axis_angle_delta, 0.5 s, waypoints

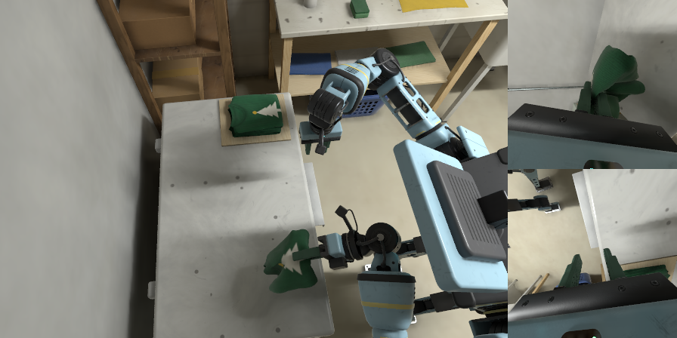R 469 -313 1029, -2 1 -100, 100 1 -2, 41. L 575 18 1071, 88 -1 -47, -47 -1 -88, 7. Base. Camera 684 229 1940, -2 -48 -88, -100 9 -3

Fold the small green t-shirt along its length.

left position: 0.0 0.0 0.0; gripper: 0.8
base: 0.0 0.0 0.0
